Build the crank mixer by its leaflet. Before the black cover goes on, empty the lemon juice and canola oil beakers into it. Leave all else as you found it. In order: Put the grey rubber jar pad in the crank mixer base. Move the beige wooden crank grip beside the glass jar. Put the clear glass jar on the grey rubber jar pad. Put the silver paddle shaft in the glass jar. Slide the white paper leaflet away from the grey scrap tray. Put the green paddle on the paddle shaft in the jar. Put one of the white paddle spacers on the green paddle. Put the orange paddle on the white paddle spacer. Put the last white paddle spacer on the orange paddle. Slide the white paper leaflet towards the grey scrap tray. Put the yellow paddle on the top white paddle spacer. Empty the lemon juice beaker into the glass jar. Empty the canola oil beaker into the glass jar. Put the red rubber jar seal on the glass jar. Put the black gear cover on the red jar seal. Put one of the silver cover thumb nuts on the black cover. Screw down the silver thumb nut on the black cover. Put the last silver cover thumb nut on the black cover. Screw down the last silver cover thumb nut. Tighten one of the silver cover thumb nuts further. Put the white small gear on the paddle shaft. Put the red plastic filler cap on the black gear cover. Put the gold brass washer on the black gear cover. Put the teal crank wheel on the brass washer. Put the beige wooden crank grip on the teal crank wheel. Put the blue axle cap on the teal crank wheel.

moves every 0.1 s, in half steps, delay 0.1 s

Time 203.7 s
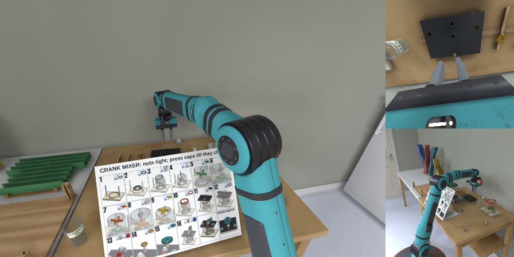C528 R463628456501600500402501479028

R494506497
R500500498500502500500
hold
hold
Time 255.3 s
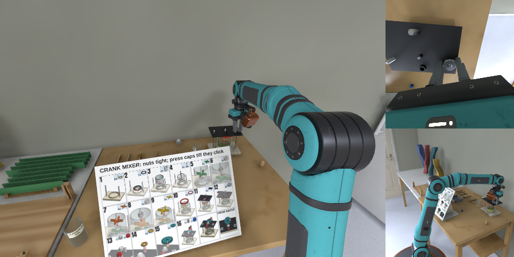C528 R561616461500600500592500540029

R501498498500500500511
hold
hold
hold
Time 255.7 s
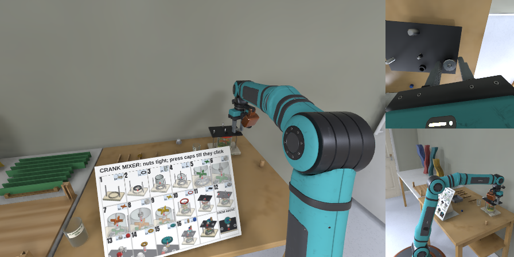C528 R561616461500600500592500540040

hold
hold
hold
hold
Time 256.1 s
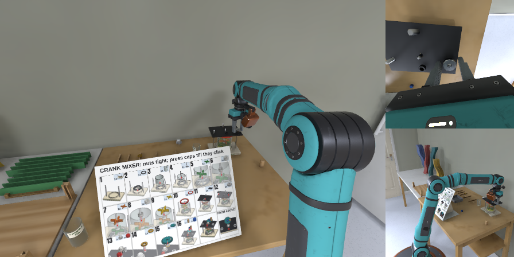C528 R561616461500600500592500540040

R501472498
R497450497
R487432494500496500500
R469430491500492500500
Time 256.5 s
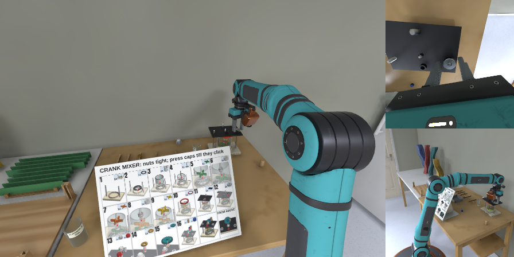C528 R561614461500600500592500540040

R437438483500484500500
R406450475500478500500
R380464469500470500500
R363476465500466500506
